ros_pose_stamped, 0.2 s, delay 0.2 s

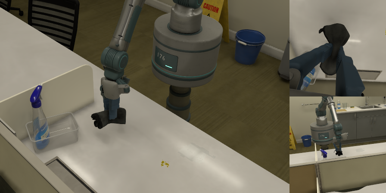R 631 134 128, 7 1 -100, 21 98 3, 15. Camera 1341 937 1022, -60 -54 -60, -69 72 5
pose: {position: {x: 0.6310, y: 0.1341, z: 0.1283}, orientation: {x: 0.105, y: 0.994, z: 0.010, w: 0.033}}
gripper: {position: 0.0150}

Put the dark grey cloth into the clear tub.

pose: {position: {x: 0.7142, y: 0.0479, z: 0.1359}, orientation: {x: 0.149, y: 0.987, z: -0.006, w: 0.054}}
gripper: {position: 0.0000}
